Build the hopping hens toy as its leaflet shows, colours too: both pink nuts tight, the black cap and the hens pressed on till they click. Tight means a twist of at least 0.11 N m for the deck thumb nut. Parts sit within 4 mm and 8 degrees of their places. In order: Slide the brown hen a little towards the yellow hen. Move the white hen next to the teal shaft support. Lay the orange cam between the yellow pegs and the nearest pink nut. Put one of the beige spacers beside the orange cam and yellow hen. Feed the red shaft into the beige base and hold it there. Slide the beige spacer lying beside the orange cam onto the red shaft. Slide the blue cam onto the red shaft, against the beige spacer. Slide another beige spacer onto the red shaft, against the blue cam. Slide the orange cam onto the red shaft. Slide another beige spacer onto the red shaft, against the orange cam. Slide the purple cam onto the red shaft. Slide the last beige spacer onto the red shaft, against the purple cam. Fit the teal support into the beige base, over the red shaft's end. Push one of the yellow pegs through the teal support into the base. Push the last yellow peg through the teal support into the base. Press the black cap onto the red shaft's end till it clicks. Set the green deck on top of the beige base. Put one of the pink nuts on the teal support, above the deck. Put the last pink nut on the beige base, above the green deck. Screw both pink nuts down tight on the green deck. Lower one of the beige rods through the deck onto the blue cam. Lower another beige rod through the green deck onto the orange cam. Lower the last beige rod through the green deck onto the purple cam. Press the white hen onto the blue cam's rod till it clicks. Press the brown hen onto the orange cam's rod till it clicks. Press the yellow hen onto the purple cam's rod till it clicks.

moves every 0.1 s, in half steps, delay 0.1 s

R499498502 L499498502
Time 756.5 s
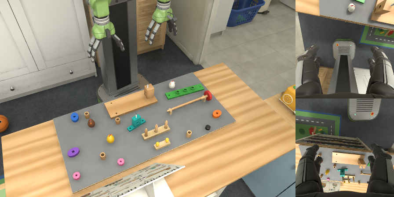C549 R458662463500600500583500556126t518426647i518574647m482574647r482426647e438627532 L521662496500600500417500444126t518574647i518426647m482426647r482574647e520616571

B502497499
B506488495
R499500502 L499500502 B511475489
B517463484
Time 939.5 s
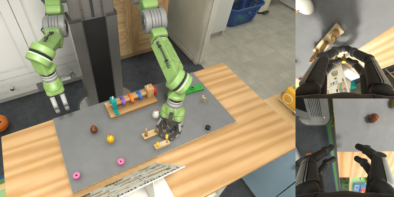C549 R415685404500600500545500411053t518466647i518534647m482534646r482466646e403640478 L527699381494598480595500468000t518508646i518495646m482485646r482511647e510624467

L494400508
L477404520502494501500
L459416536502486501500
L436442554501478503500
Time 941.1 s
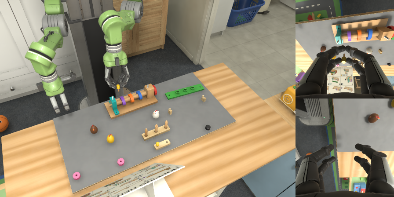C549 R415685404500600500545500411053t518466647i518534647m482534646r482466646e403640478 L471674426504597477594505533000t518508646i518495646m482485646r482511647e485638510

L446572543501482503500
L470592526501490503500
L488594512
L497576505
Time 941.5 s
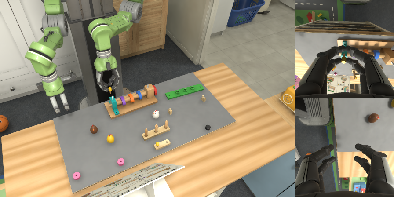C549 R415685404500600500545500411053t518466647i518534647m482534646r482466646e403640478 L461690433505597478590505544000t518508646i518495646m482485646r482511647e483643518

L501554503
L501528503
L499512502
hold
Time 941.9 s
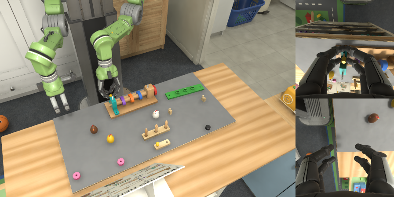C549 R415685404500600500545500411053t518466647i518534647m482534646r482466646e403640478 L461699434505597478590505544000t518508646i518495646m482485646r482511647e484647520

Lt500498499i500503499
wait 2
L501500503500498500500i500503498
hold
L499502502501500498500
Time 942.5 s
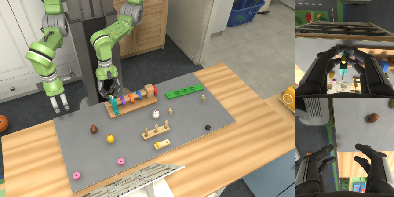C549 R415685404500600500545500411053t518466647i518534647m482534646r482466646e403640478 L461700433505597478590506544000t518508646i518495646m482485646r482511647e484647520

L500506500
L500510500501500498500
L501510503
L501510503
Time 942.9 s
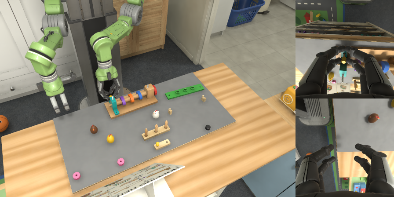C549 R415685404500600500545500411053t518466647i518534647m482534646r482466646e403640478 L461701433506597478590504544000t518508646i518494646m482485646r482511647e483647519

L501508503
L499506502
L499506502
L499508502
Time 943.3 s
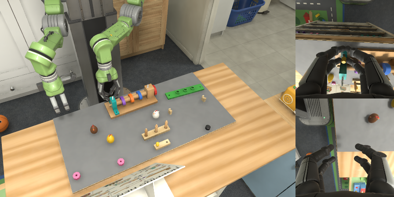C549 R415685404500600500545500411053t518466647i518534647m482534646r482466646e403640478 L461703433506597478590504544000t518508646i518494646m482485646r482511647e483647519

L499508502
L501508503
L501510503
hold
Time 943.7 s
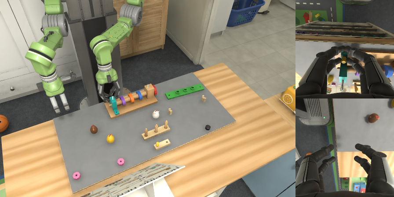C549 R415685404500600500545500411053t518466647i518534647m482534646r482466646e403640478 L461705433506597478590504544000t518508646i518494646m482485646r482511647e483648519

hold
L501500503
hold
hold
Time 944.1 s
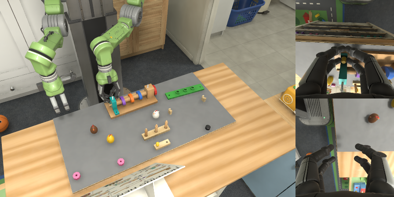C549 R415685404500600500545500411053t518466647i518534647m482534646r482466646e403640478 L461706433506597478590504544000t518508646i518494646m482485646r482511647e484648519

hold
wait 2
L502500501
hold
hold
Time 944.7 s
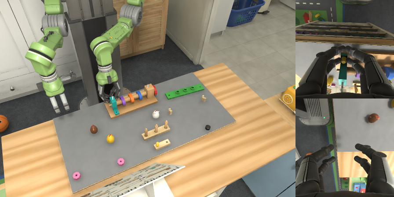C549 R415685404500600500545500411053t518466647i518534647m482534646r482466646e403640478 L461706433506597478590504544000t518508646i518494646m482485646r482511647e484648519

hold
Lt500499499i500502499m500505499r500495498
Lt500505500i500495500m500501500r500501499
Lt500511501i500488501m500496500r500507500
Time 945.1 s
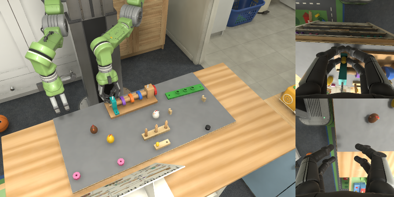C549 R415685404500600500545500411053t518466647i518534647m482534646r482466646e403640478 L461706433506597478590504544000t518508646i518494646m482485646r482511647e484648519

Lt500512501i500486501m500495500r500509500
Lm500495500r500508500
hold
Lm500499500r500502500
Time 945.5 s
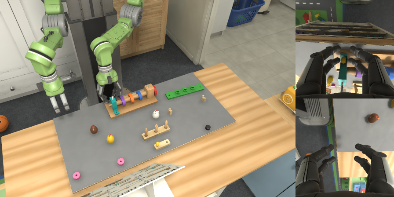C549 R415685404500600500545500411053t518466647i518534647m482534646r482466646e403640478 L461706433506597478590504544023t518520647i518481647m482480646r482519647e484648519

hold
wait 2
R527500495501512498500t500506499i500494499m500495500r500505500 L499482502
R555500487502526496500t500512499i500488499m500489500r500511500 L499464502
R579500478502538492500t500512500i500488500m500488500r500512500 L502440501
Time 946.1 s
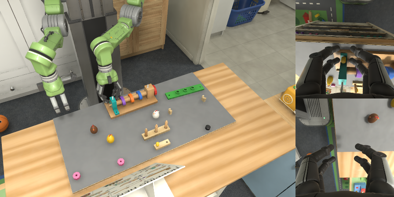C549 R417685404501600501542500409051t518467647i518533647m482533646r482467646e403639477 L461705433506597478590504544025t518521647i518480647m482479646r482521647e483648519

R594500474503546490500t500503499i500495499m500495499r500505499 L505424503
R603500474501550489500t500513496i500480494m500480494r500520494 L522416509504500502500
R606500473501550489500t500502500i500497500m500497500r500503500e531498464 L543422516506500501500
R605502475499550488500t500511497i500486496m500486496r500514496e533498465 L566436525510500503500e505486503
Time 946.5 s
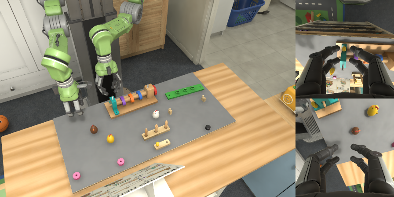C549 R436685398506600502513501401026t518478645i518520645m482520645r482480645e408636469 L463691434506598479590504544025t518521647i518480647m482479646r482521647e484644519

R608502474497550488500t500496502i500506503m500506503r500494503e519500483 L583450531512500503500e516482508
R607502476496550489500m500506502 L591458533514498502500
R606500473496550489500i500508503m500508503r500492503 L594464534514498502500
R605500475496548489500t500498501 L594468534514500502500
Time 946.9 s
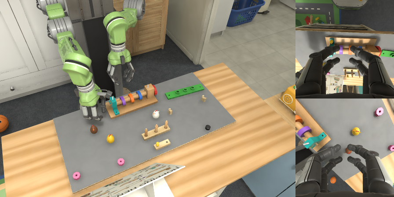C549 R458686392513599497477500403019t518481646i518517646m482517645r482483646e415635462 L478680439504599486589503545025t518521647i518480647m482479646r482521647e487640521

R605500475494548490500 L593468533514500502500
R605500475492548489500 L588474534514500502500
R606502473492548489500 L583482531514500502500e514486494
R606502473491548491500 L562500523
